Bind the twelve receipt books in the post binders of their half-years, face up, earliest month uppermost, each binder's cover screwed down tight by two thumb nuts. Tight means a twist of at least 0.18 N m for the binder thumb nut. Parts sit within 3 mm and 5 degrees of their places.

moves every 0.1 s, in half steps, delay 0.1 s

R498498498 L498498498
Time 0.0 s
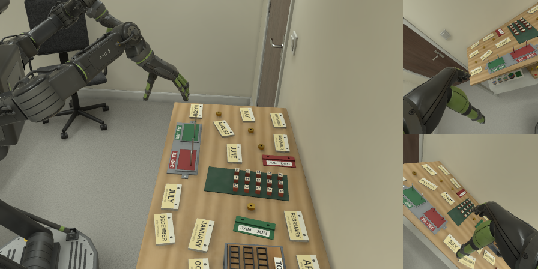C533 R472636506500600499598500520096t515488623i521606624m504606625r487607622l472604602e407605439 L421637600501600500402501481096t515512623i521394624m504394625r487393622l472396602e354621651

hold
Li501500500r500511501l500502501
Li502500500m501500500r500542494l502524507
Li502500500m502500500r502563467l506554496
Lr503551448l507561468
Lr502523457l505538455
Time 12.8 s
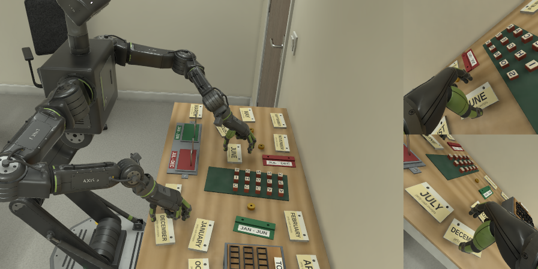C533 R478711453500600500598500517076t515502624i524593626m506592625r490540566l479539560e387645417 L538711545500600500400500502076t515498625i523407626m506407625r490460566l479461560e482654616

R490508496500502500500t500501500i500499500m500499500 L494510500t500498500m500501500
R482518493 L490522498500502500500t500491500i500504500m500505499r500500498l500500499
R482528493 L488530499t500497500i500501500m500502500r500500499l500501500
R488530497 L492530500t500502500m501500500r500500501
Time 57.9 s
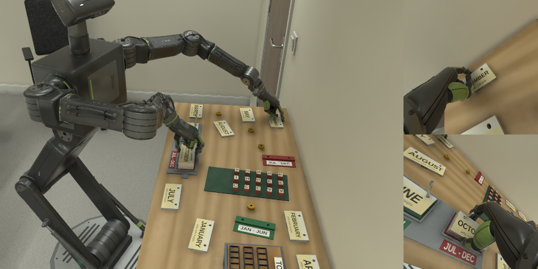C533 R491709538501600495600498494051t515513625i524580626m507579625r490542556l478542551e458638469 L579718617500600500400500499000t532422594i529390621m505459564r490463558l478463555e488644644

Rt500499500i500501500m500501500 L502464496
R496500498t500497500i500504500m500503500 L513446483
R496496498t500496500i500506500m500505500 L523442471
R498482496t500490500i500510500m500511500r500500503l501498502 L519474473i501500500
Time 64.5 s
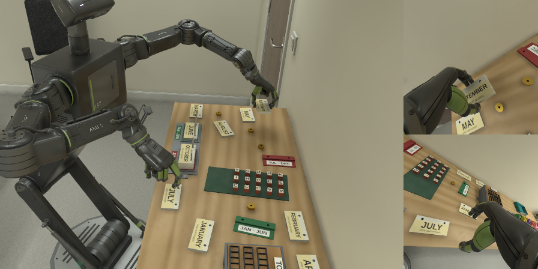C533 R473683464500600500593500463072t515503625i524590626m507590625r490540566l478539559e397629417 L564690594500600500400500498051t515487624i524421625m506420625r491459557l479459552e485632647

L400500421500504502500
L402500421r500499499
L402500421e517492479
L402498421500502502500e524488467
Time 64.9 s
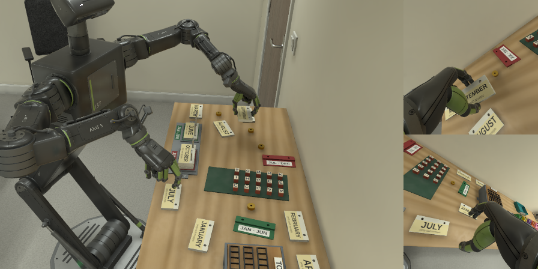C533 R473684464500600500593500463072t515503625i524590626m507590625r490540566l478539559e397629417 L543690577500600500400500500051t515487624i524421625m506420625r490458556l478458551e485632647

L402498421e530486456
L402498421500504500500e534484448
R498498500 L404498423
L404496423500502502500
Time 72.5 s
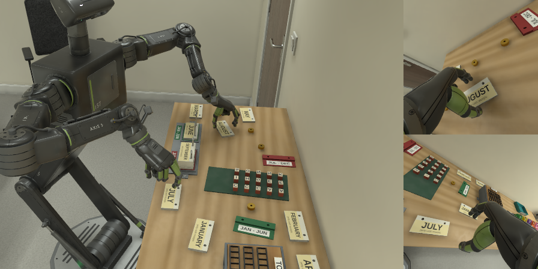C533 R473684464500600500593500463072t515503625i524590626m507590625r490540566l478539559e398628417 L528713591500600500405500470070t515495625i524410626m506409625r490460565l479461559e480639653

L498520500t500501500i500499500m500501500r500500501l500500501
L498516500t500494500i500503500m500505500r500500499l500500499
L498508500t500503500i500501500m500501500r500500501l500500501
hold
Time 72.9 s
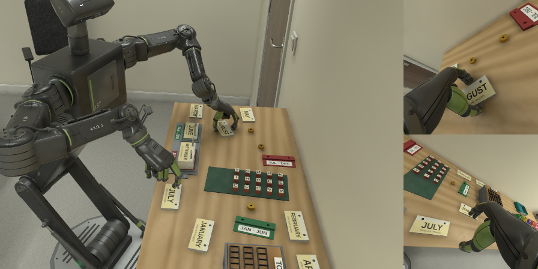C533 R473684464500600500593500463072t515503625i524590626m507590625r490540566l478539559e398628417 L528717591501600500405501470066t515493625i524411626m506412625r490460565l478461559e481640652

hold
hold
Lt500490500i500511500m500512500
L496502500
Li500511500m500511500
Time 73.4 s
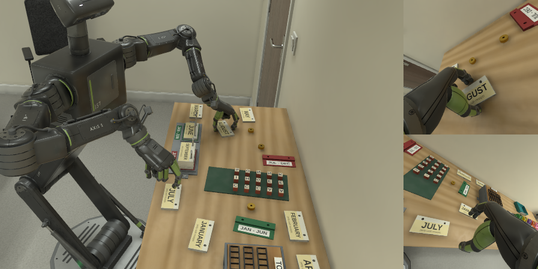C533 R473684464500600500593500463072t515503625i524590626m507590625r490540566l478539559e398628418 L528717591501600500405501470059t515491625i524417626m506417625r490459566l478461560e481640652

L496504502t501498500i500500499m500500499
Lt501492499i499501499m500502499r500500498l501500498
L496500502t501486498i499504499m500504499r500500497
L498488502m500506499l501500497
L498470502500500500500t501486499i500509500m500509499r500500497
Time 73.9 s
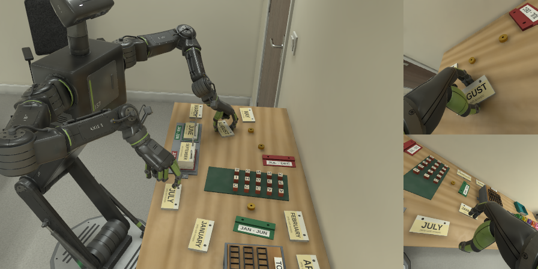C533 R473684464500600500593500463072t515503625i524590626m507590625r490540566l478539559e398628418 L528717591500600500404500470052t515487624i524420625m506420625r490460565l479461558e481640652

L496438496m500510499r500500497l501500497
L492416490500502500500r500500497
L483406475500504500500t500485498i499507499m500508498r500500497l500500498e498470500
L470412457500508500500t500484498m500507498r500500497l500500498e511466485
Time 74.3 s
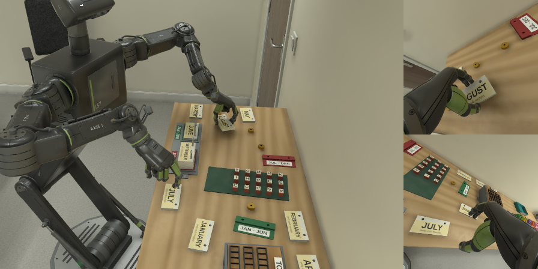C533 R473684465500600500593500463072t515503625i524590626m507590625r490540566l478539559e398628417 L527706591500600500404500471051t515488625i524421626m506421625r490460561l480461555e479638654

L457432434500512500500
L446452417500514500500t501484498r500499498l500499498
L439476407502516500500
L435490401500516500500e558478415
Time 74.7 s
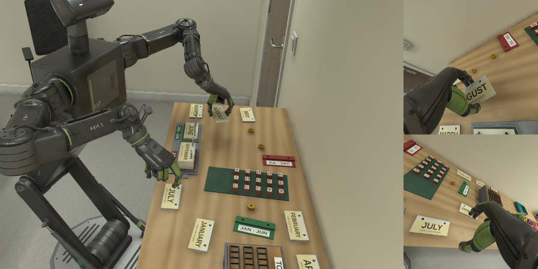C533 R473684464500600500593500463072t515503625i524590626m507590625r490540566l478539559e398628417 L519691578500600500402500478051t514487625i524421625m506421625r491460558l479460553e484632648

L431496399500516500500r499499499l500499499e559480401
L431496399500518500500e553480389
L433498399500518502500
L437502403500516502500r500499499l500499499
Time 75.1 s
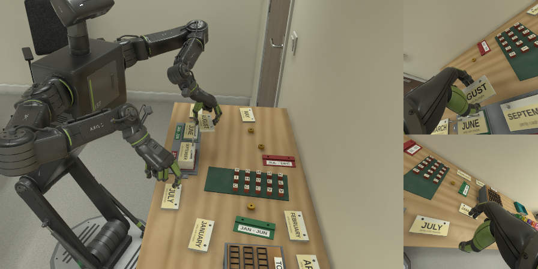C533 R473684464500600500593500463072t515503625i524590626m507590625r490540566l478539559e398628417 L505690556501600500400501491051t514487625i524421625m506421625r490458557l478459552e496627627

L442502411498514500500
L446506423498514500500e515498401
L461512446500510500500
L478514469500506500500
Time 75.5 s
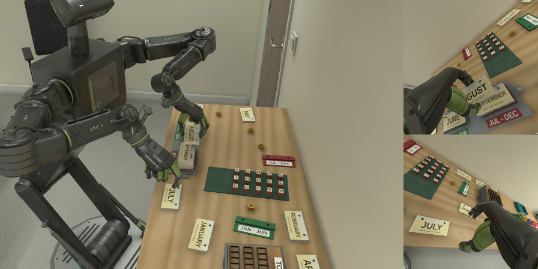C533 R473684464500600500593500463072t515503625i524590626m507590625r490540566l478539559e398628417 L493691537500600500400500502051t514487625i524421625m506421625r490458556l478458551e502627603

L492510490
hold
L498498504
hold
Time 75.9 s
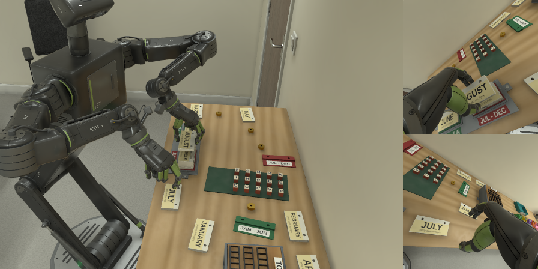C533 R473684464500600500593500463072t515503625i524590626m507590625r490540566l478539559e398628417 L490694532500600500400500504051t514487625i524421625m506421625r490458556l478458551e502628597

hold
hold
hold
L500500504
hold
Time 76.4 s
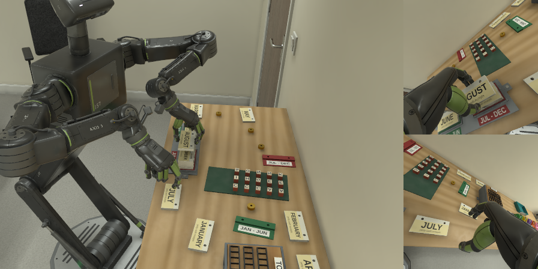C533 R473684464500600500593500463072t515503625i524590626m507590625r490540566l478539559e398628417 L490693532500600500400500504051t514487625i524421625m506421625r490458556l478458551e502628597

hold
hold
L498502502502500500500
L500510500504502500500
L500516500
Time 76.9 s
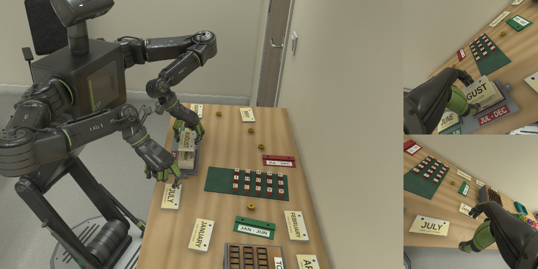C533 R473684464500600500593500463072t515503625i524590626m507590625r490540566l478539559e397628417 L490694533500600501400500504051t514487625i524421625m506421625r490458556l478458551e502628597

L498516502
L498508502
hold
hold
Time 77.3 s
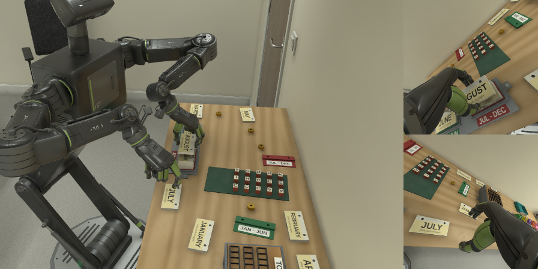C533 R473684464500600500593500463072t515503625i524590626m507590625r490540566l478539559e397628417 L490697532500600502400500505051t514487625i524421625m506421625r490458556l478458551e503630596

L498508502
L498518502
L498528504
L500532502
L500526502
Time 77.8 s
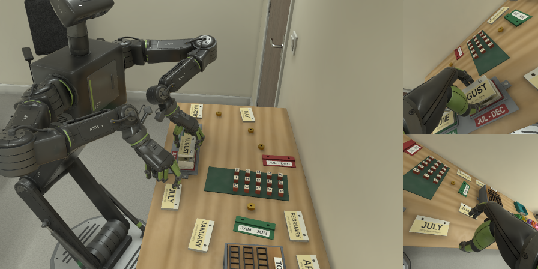C533 R473684464500600500593500463072t515503625i524590626m507590625r490540566l478539559e397628417 L490701532500600502400500505051t514487625i524421625m506421625r490458556l478458551e503633596

L498516502
L498506502
hold
hold
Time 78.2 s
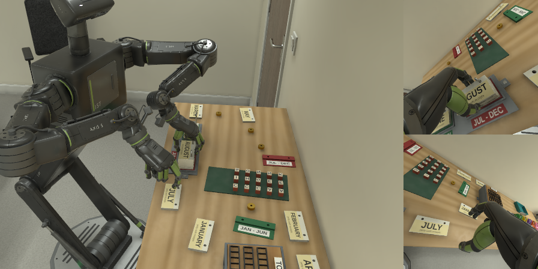C533 R473684464500600500593500463072t515503625i524590626m507590625r490540566l478539559e398628417 L490705532501600502400500505051t514487625i524421625m506421625r490458556l478458551e503635595

Rt500498500i500502500m499502501 Lt501492499i500503500m500504499
R500498504 Lt500501500i500501500m500501500
R503506512500496500500m500502500 L498498502t500502500i500498500m500498500
R505516526500488500500 L498494502t500504500i500496500m500496500
R512532547500478500500 L498482504t500509500i500489500m500489500r500501502l500501501
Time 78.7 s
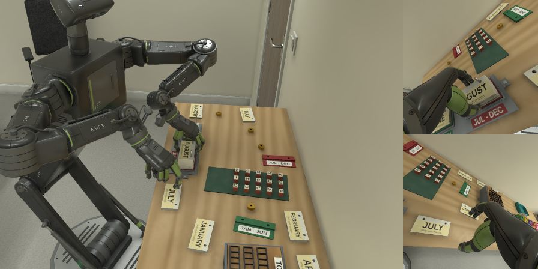C533 R473685466500600500594500465076t515501625i524592626m506592626r490540566l478539559e398628418 L490705532500600502400500505055t514490624i524420625m506420625r490458556l478458551e503635595

R517548565498472498500 L502468508t500510500i500488500m500488500r500503503l501503503e499476512
R517560571500470498500 L517448523500498500500t500507500i500492500m500492500r500501506l500501504e496460536
R515566565500470500500 L532434544500496500500r500501504l500501503e491454569
R513568551500478500500 L547444568t501500500r500500503l500501505e485466607
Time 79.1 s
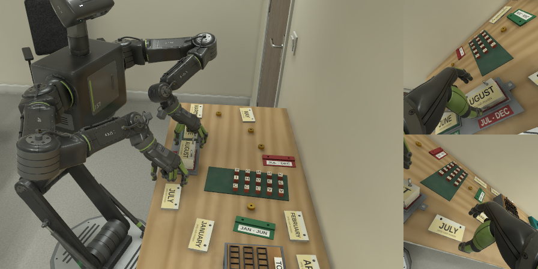C533 R477696478500600500599500484076t515501625i524592626m507593625r490540566l478539559e408632420 L492697535500600502400500504076t514499624i524408625m507408625r490460561l478460554e503631599

R508566536500484500500 L560464585498496500500r500500502e474484625
R503552520 L569482597498494500500r500500502l501501504e462500634
R500536508 L573492601500494500500r500500502l501500502e452510628
R498518502 L573498601500494500500r500500502e444518619
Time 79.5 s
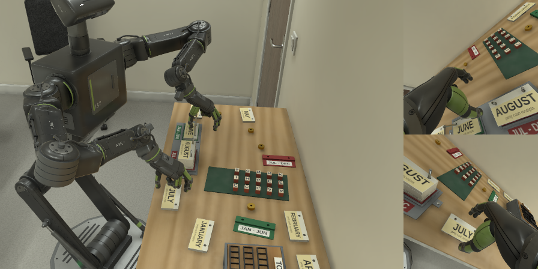C533 R479709484500600499600500494076t515501625i524592626m507593625r490540566l478539559e416639423 L506690554500600501400500501076t515499624i524408625m507408625r490460564l479461559e497626624

L573500599500494500500r500500502e439520607
L573498599500494498500e436520593
L573498601500494498500e436520581
L573498599500494500500e443520563
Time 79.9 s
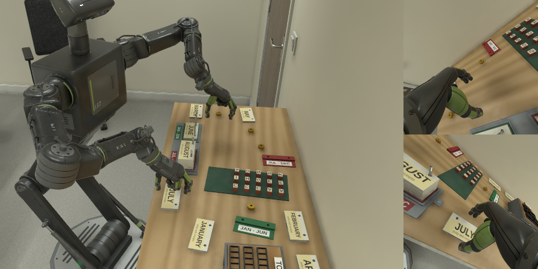C533 R479711485500600500600500494076t515501625i524592626m507593625r490540566l478539559e417641423 L522690575500600501400500497076t515499624i524408625m507408625r490460566l479461560e484630647

L573498599500494500500e448518551
L573498599500496498500e454516540
L573498599500496498500
L571504595500494498500
